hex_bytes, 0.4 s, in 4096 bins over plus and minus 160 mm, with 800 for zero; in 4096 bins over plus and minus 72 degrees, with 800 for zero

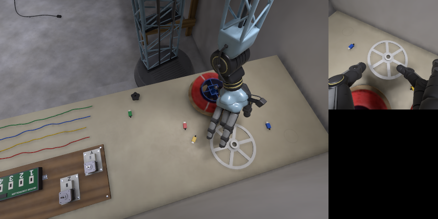R 303 597 176, 38 80 -47, -76 -2 -65, 84, tips 0 -60 176, 30 125 157, 0 48 178, -30 125 157. Base. Camera 726, 2 94 35, 100 -2 0

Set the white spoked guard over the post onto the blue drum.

92D911AF282E81A7B398B8008808018008008008007B5801800800800800800800
